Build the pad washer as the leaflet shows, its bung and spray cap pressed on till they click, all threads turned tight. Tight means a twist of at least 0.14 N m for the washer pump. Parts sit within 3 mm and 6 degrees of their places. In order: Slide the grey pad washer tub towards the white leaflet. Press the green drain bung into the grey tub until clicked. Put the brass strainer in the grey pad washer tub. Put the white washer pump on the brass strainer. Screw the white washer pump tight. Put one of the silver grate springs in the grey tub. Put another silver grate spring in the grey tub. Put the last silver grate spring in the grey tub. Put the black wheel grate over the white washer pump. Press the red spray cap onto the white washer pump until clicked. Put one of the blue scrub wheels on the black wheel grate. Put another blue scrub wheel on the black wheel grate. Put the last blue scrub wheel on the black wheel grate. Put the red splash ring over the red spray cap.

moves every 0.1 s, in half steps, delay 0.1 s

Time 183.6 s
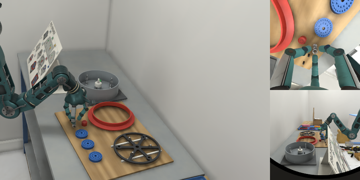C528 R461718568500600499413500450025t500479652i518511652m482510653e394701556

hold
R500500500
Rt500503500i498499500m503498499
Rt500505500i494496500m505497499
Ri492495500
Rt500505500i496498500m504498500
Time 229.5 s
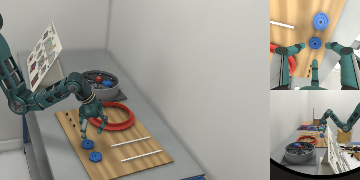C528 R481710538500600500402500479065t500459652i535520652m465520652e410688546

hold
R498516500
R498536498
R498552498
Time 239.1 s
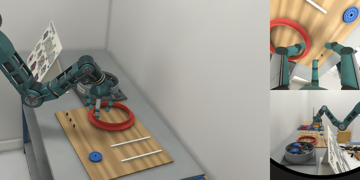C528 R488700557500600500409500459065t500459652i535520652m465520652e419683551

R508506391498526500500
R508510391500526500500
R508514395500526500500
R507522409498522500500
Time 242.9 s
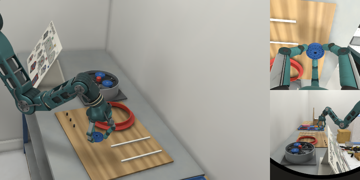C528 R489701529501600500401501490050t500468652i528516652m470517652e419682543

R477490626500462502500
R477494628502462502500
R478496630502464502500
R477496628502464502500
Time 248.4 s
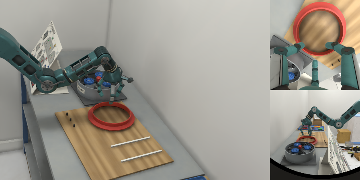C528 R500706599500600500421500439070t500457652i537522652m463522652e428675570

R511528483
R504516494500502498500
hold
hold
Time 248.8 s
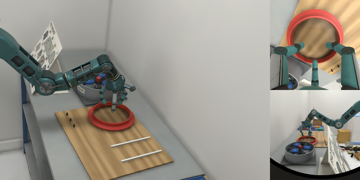C528 R502710595500600501419501442070t500457652i537522652m463522652e428676568

hold
Rt500499500i501501500m499501500
Rt500489502i509505501m491505501
Rt500467500i528516500m472516500
Rt500451492i546526491m455526491
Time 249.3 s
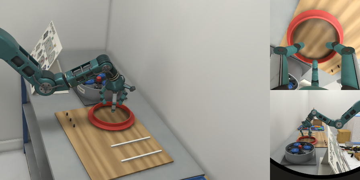C528 R502710595501600500419501442092t500444654i547527654m453527654e428676568

Rt500450483i547527484m453527484
Rt500466484i533519484m467519484
hold
hold
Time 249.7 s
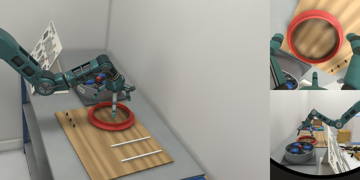C528 R502710595501600500419501442148t500400642i591553640m409553640e428676568

Rt500494494
hold
R500506500
R500514500
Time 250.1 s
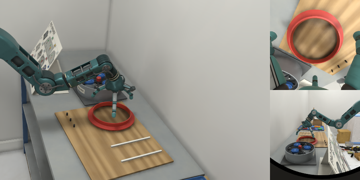C528 R502710595501600500419501442148t500392635i594554637m406554637e428676568

R502518500
R502518500
R500518500498500502500
R500520500
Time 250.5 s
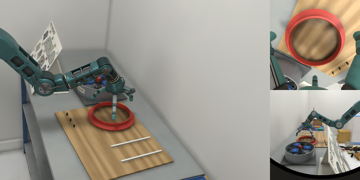C528 R502714595500600500419500442148t500392635i594554637m406554637e427676568

R502518502
R500520500
R500518500
R500518500
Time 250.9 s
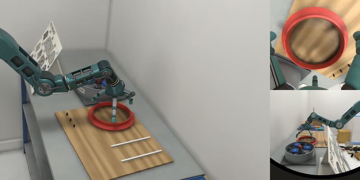C528 R502719595499600500419499442148t500392635i594554637m406554637e427677568

R500518500
R500520500
R500520500
R500518500
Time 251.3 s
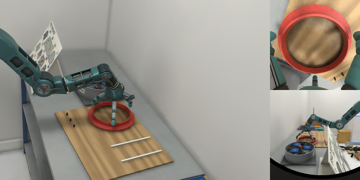C528 R503723595499600500419499442148t500392635i594554637m406554637e426677568

R500514500
hold
hold
hold
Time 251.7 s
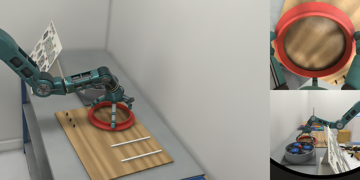C528 R503725595500600500419499442148t500392635i594554637m406554637e426678568

Rt500505505i495497503m505497503
hold
Ri495497503m505497503
Rt500504503i501500500m499501499
Rt500504502i494496504m506496504
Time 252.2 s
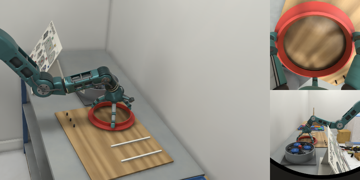C528 R503725595500600500419500442148t500398640i590552640m410552640e426678568

Rt500510505i485492509m514492509
Rt500514506i477487512m522487512
Ri479488511
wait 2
R500494500
R500480500
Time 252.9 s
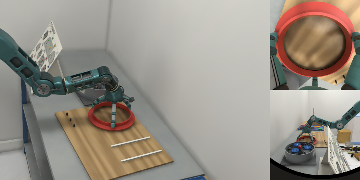C528 R502725595499600499419499442148t500399640i589551641m411552641e426677568

R500460500
R500438500
R500424502
R498422506500498500500
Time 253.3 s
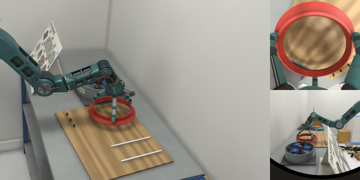C528 R502712595500600500419500442148t500399640i589551641m411552641e428676568

R490430527500492500500
R479440557500486500500
R471454582500482500500
R467470594500478500500
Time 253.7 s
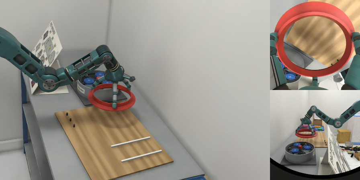C528 R498699606500600500425500434148t500399640i589551641m411552641e430672575

R464484600500476500500
R464490602500476500500
R464492602502476500500
R464492600502476500500
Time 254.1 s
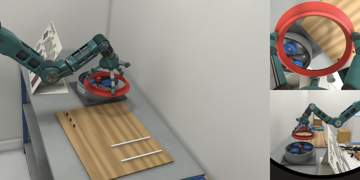C528 R490697629500600500438500422148t500399640i589551641m411552641e428669585

R464494600502476500500
R464498600500476500500
R467506592500478500500
R471516578502482500500
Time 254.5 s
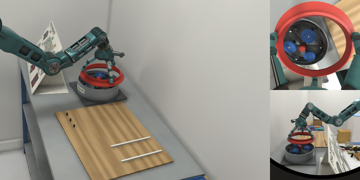C528 R483697650500600499453500412148t500399640i589551641m411552641e427663596

R479522555502488500500
R488524533502492500500
R495520514
hold
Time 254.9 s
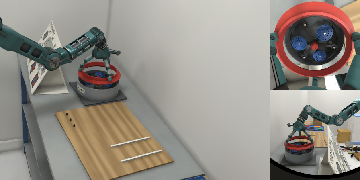C528 R480702659500600500459500409148t500399640i589551641m411552641e425662600

hold
hold
hold
R500512498i479489510m520490510
R500522498i479489510m520490510
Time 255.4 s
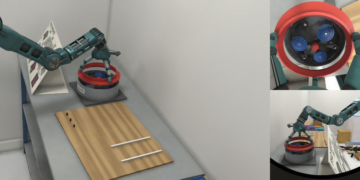C528 R480702659500600501459501409148t500399640i589551641m411552641e425662600

R500524498i479490510m520490510
R500520500i480490510m520490510
R500514500i480490510m520490510
R500510500i479490510m520490510
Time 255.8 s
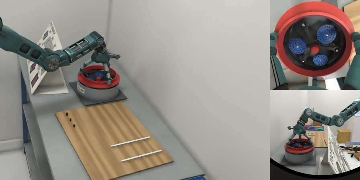C528 R480707659500600500459500409148t500399640i589551641m411551641e424663599

R500510500i479490510m520490510
R500510500i479490510m520490510
R500504500498500500500i479490510m520490510
Ri479490510m521490510
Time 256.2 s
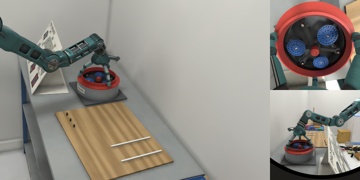C528 R480709659500600500459500409148t500399640i589551640m411552640e424663599

Ri479490510m520490510
R500500500502500500500i479490510m520490510
Ri479490510m520490510
Ri479490510m520490510
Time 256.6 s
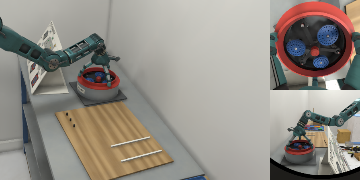C528 R480709659500600500459500409148t500399640i589551640m411551640e424663599

Rt500509505i485493509m515492509
Rt500503501i495498503m505498503
R500498500t500499500i501500500m499500500
Rt500499499i501501500m499501500
R500494500t500498498i502501499m498501499
R500482500t500498498i502501499m498501499
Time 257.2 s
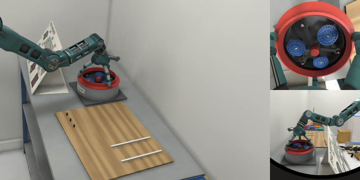C528 R480709659500600500459500409148t500397639i591553639m408553639e424663599

R498468498m498501498
R496452496t500498498i503502498m497502498
R489440491t500498498
R470438470t500498499m498501499
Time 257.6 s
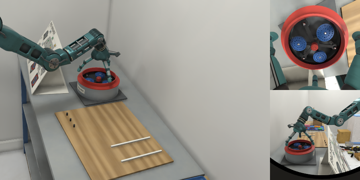C528 R478699658500600500459501409148t500394636i594554638m406555637e425662599

R451448449t500498499
R442462441
R447474445
R459484458
